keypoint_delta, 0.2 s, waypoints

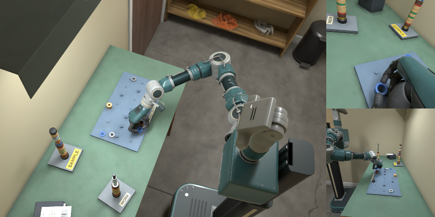R 13 1290 654, 16 94 -30, -90 1 -44, 10, tips 18 29 106, 18 64 108, 6 44 67, -10 40 59, -21 39 53. Camera 1332, 8 85 52, 100 -10 0

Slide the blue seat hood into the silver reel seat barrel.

R494461478488499493505499503t501505498i501493497m500500497r500501499l500501498
